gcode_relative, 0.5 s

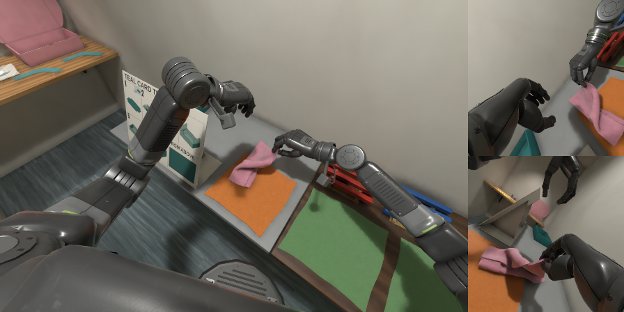R 503 -27 934, 23 50 -83, 34 76 55, 0, tips 15 46 122, 23 55 126, 4 52 124, -13 49 122, -27 51 110. L 481 107 1076, 27 1 -96, -75 63 -21, 35, tips 15 -22 125, 21 -72 125, 4 -72 125, -13 -72 122, -27 -74 109. Base. Head 14 52. Camera 68 18 1443, 59 15 -79, 24 -97 0

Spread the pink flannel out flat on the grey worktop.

T1 G91 G1 X-4.2 Y-34.6 Z74.2 A-10.3 B4.7 C-4.2 S0.0
T1 M100 (thumb) -0.3 0.9 0.1
T1 M100 (index) -0.5 -1.6 -0.2
T1 M100 (middle) 0.4 -1.0 -0.1
T1 M100 (ring) 0.0 -0.9 0.0
T1 M100 (little) 0.1 -0.9 0.0
T2 G91 G1 X0.0 Y0.0 Z0.0 A0.0 B0.0 C0.0 S35.1
